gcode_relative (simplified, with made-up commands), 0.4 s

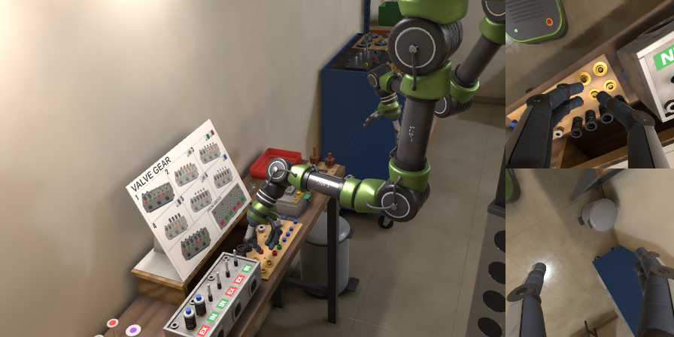R 559 -414 959, 27 -10 -96, 96 -1 27, 126, tips 0 -75 146, 12 74 147, -12 74 147. L 460 356 925, 0 3 -100, 30 95 3, 19, tips 0 19 145, 12 -17 146, -12 -17 146. Base. Camera -413 1164 1867, 64 -58 -50, -70 -71 -8

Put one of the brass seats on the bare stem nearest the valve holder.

T2 G91 G1 X-3.0 Y-3.4 Z-18.0 A0.1 B-0.2 C-1.6 S19.0
